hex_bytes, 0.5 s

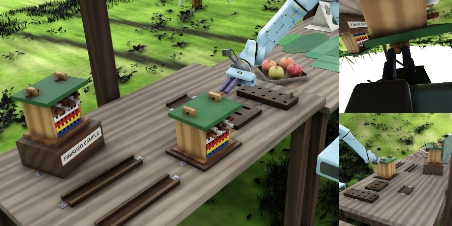R 143 591 1248, -64 40 -65, 71 0 -70, 11. Base. Camera 771, -4 47 88, 100 8 0

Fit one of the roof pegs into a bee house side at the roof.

7D27FD88B800800800E2A800800800
